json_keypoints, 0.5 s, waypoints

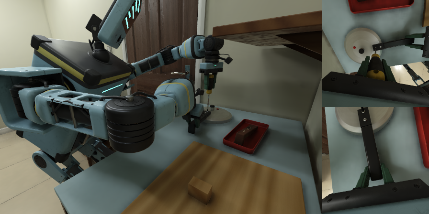R 537 63 42, 20 42 -89, 90 -44 0, 32. L 611 208 192, -1 3 -100, -78 -62 -1, 33. Base. Camera 529 -571 349, -22 92 -33, 98 22 -3
{"right": {"points": [512.6, 12.3, 147.8, 513.9, 73.9, 41.7, 560.2, 51.2, 41.6]}, "left": {"points": [611.8, 204.7, 312.2, 590.1, 191.6, 192.0, 631.2, 224.4, 192.5]}, "base": [0.0, 0.0, 0.000]}

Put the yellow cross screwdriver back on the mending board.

{"right": {"points": [512.3, 12.4, 147.8, 503.9, 78.9, 41.7, 569.8, 46.3, 41.5]}, "left": {"points": [611.8, 204.9, 312.2, 603.1, 201.9, 192.1, 618.8, 214.3, 192.3]}, "base": [0.0, 0.2, 0.001]}
